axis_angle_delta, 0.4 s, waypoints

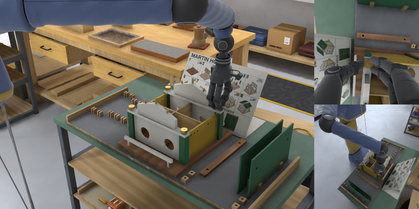R 871 -458 195, 0 0 -100, -99 -11 0, 14, tips 0 -18 175, 15 18 177, -15 21 179. Base. Camera -241 -1312 968, 58 65 -49, 73 -68 -3

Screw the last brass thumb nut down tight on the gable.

position: 0.0 0.1 -0.1; rotation: 0.05 0.65 -0.76 0.2; gripper: 2.1; thumb: 0.0 -0.3 0.0; index: 0.0 0.3 0.0; middle: 0.0 0.2 0.0
base: 0.0 0.0 0.0
